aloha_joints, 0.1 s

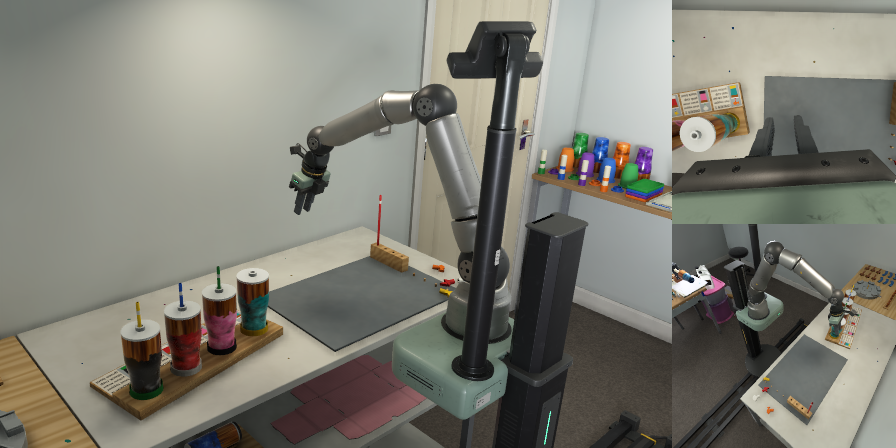R joints 3 23 13 97 -9 43 7, 618 72 318, 31 3 -95, 11 -99 0, 26. Torso joints 587. Base. Camera -760 1164 986, 69 -61 -38, -66 -76 2
[0.054, 0.403, 0.234, 1.687, -0.154, 0.750, 0.129, 0.24, 0.587, 0.000, 0.000, 0.000]

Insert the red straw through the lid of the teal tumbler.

[0.141, 0.420, 0.224, 1.657, -0.123, 0.761, 0.046, 0.24, 0.587, 0.000, 0.000, 0.000]
